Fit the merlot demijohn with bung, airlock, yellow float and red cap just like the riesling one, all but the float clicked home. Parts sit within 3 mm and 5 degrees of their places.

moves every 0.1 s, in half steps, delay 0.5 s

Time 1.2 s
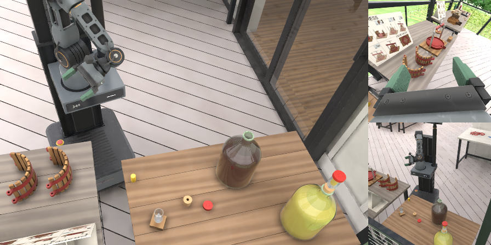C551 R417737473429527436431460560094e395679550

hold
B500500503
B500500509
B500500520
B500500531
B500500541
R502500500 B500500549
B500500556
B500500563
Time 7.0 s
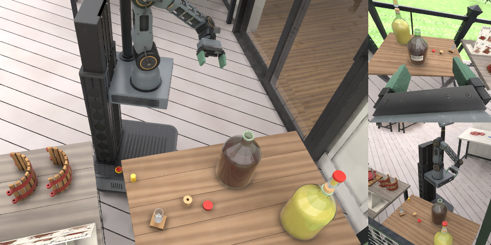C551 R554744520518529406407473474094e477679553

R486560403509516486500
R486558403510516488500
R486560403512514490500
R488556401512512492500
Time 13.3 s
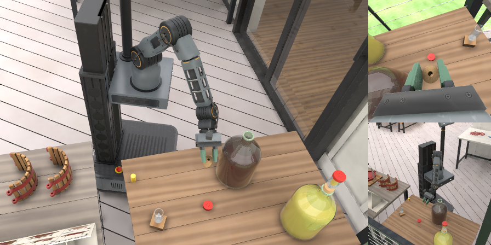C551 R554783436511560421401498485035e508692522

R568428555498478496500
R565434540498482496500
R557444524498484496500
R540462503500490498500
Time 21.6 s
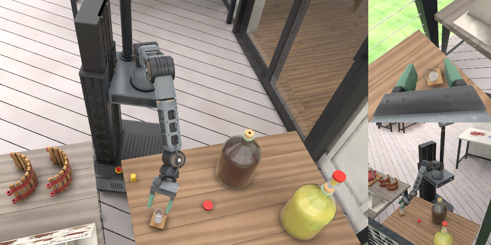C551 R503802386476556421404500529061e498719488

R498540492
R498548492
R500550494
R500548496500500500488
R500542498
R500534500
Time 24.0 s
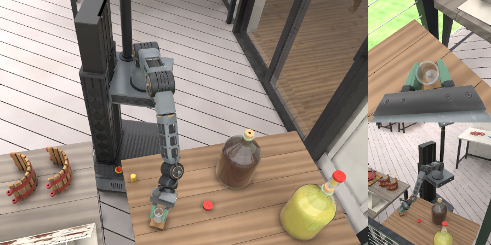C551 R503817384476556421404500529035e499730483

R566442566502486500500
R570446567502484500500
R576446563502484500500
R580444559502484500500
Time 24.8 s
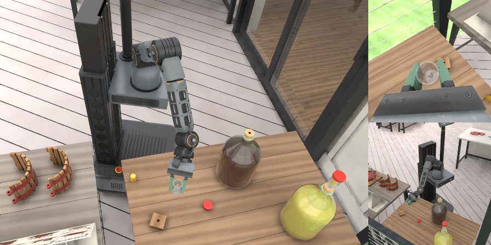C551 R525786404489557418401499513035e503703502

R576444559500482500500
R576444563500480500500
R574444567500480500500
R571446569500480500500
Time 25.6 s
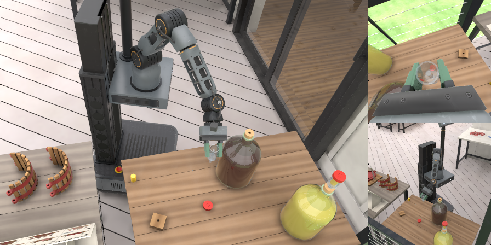C551 R555763428508556418401498488035e505690524

R559448576502476500500
R554450566500478498500
R544456552500482498500
R533468527500488498500
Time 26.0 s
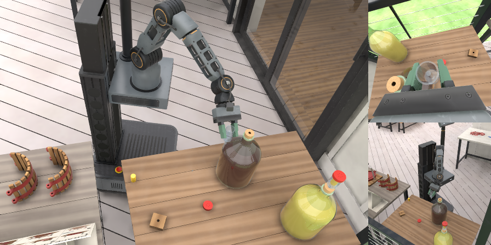C551 R571750445523556420404499472035e502685534

R524480509500492498500
R512492498
hold
hold
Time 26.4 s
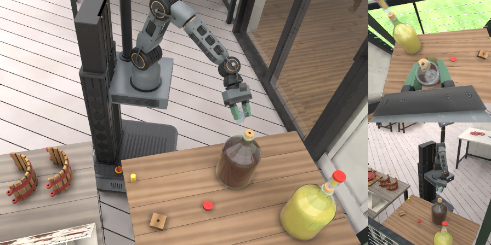C551 R580742457533556424409499459035e499683541

R500500500
hold
hold
hold
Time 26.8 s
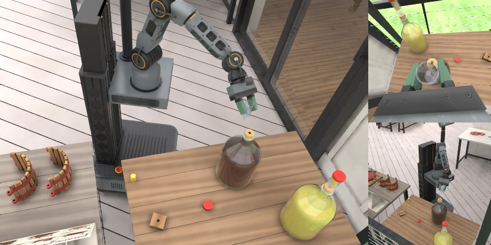C551 R583739458536556425410500456035e499683541

R507500484
R515502469
R522506455
R524510451
R520514459
R515518473
R506518488
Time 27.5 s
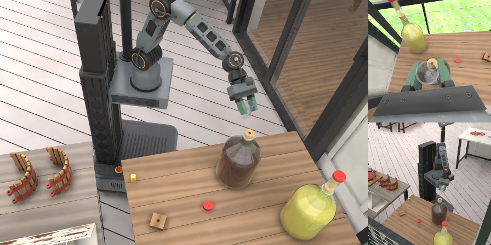C551 R584739456536556425410500456035e501684539

R502516496
R500516500
R500520500
R500520500
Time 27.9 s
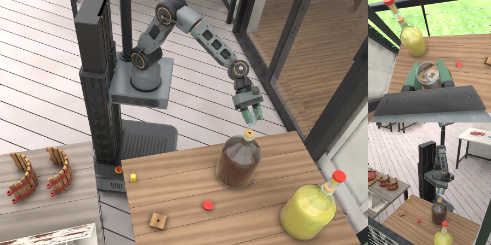C551 R589742447536556426410500456035e507687533

R500518500
R500514500
R500512500
hold
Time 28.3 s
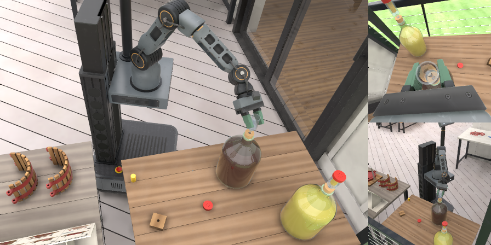C551 R589745446536556425410500456035e508688532

hold
R500514500504500502500
R500520500
R500526500506500502500
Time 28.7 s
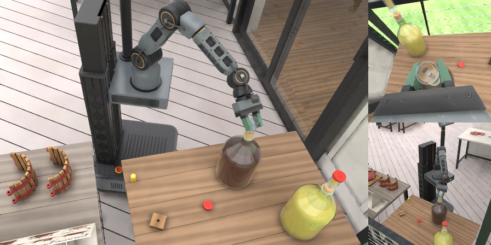C551 R589749446536556425410500456035e509688532

R502532498506500504500
hold
hold
R500522498504500502511
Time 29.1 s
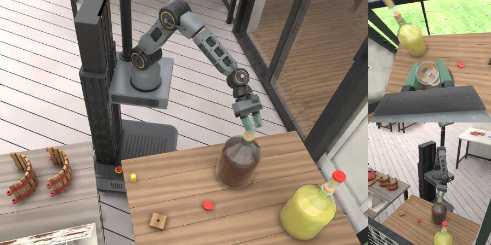C551 R589749446537556426410500456035e509688531

R500514500502500500525
R500512498
hold
R500502498
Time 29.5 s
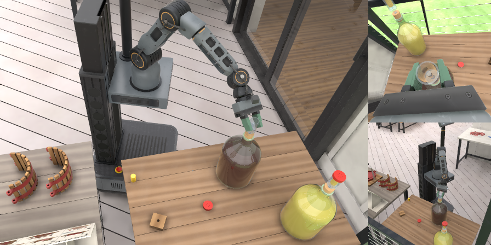C551 R589749446536556426410500456035e509688531

hold
hold
hold
hold
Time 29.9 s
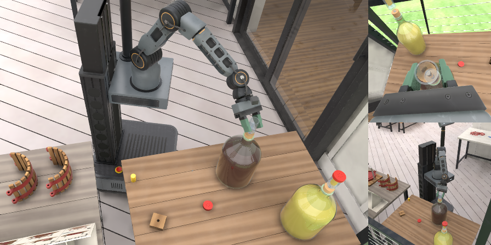C551 R590751446536557426410500456055e509689531

R493496516
R481494533500502500500
R456500550502506502500
R434516556502512504500
R417536535502520504500
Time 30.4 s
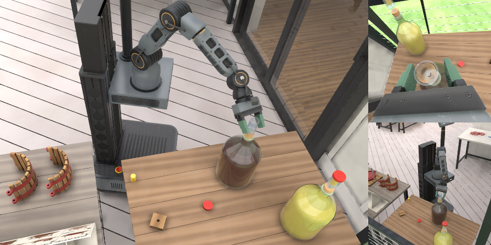C551 R589750446536557426410500456060e509689531

R404554510502526502500
R398562486502528502500
R397560476502528502486
R395556474502526500500
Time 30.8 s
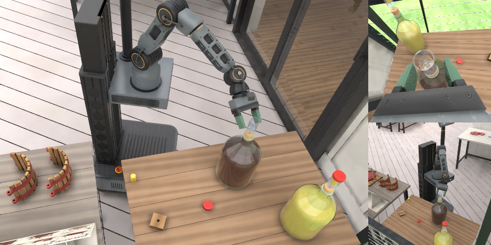C551 R583750454534558426409500458060e503684537

R395554474500526500500
R395550474500524500500
R397550474500524500500
R395550472502526500500
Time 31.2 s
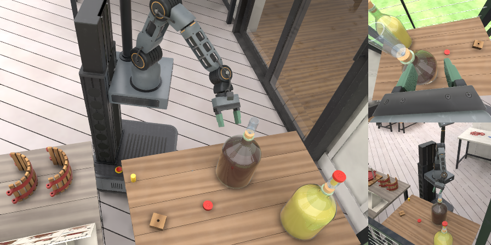C551 R563761455519559421403499475060e498683538

R397550472502526500500
R395548470500526500500
R393548472500526502500
R395546472500526502500
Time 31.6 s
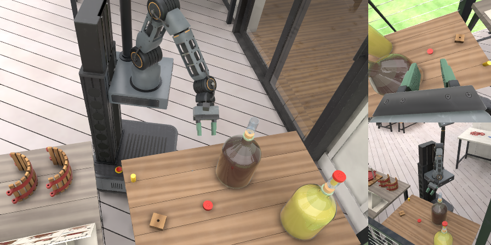C551 R541771450506559420400499493046e496683535

R395548474500528500500
R395548476498526500500
R395548478498526502500
R397552482500524502500
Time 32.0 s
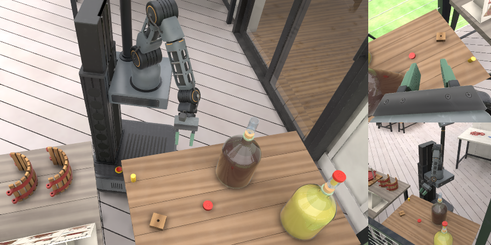C551 R519782443491560420401500511046e495686527

R403556484500524500500
R416556489498520500500
R434554492498514500500
R460544493500508500500
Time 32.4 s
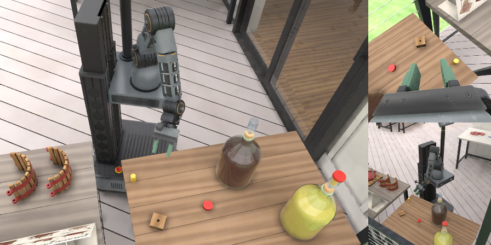C551 R497792438476559423404500529046e493690516

R480532493
R494516496
hold
hold
